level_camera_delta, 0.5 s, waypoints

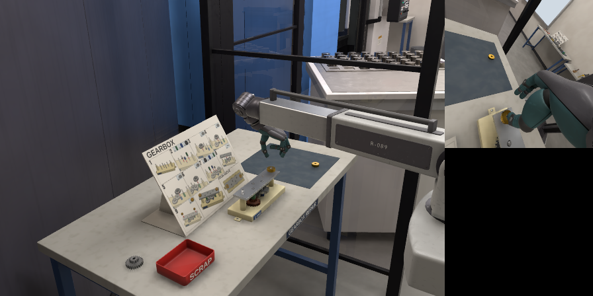R 172 628 1407, -1 100 2, 100 1 9, 40, tips 15 20 122, 23 75 123, 7 76 123, -8 32 78, -18 32 70. Base. Camera 778, -1 39 92, 100 3 0

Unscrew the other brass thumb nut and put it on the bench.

R485526487498525500499t500500500i500500500m500500500r500500500l500500500 B500500500
